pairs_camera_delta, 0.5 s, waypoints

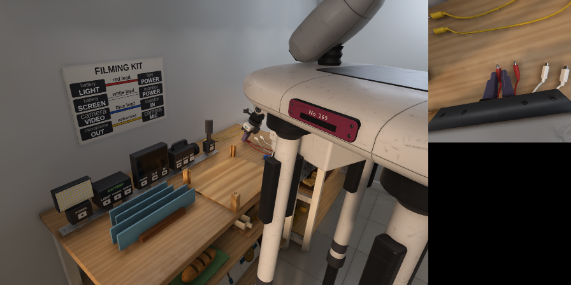R 171 -21 1426, -32 69 64, 69 -29 66, 10. Base. Camera 606, 1 -91 -42

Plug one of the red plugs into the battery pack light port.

position x=+79 y=-130 z=-138 rotation rx=+4.0 ry=+1.3 rz=+4.7 grip=-10 | base forward=+0 left=+0 turn_left=+0.0
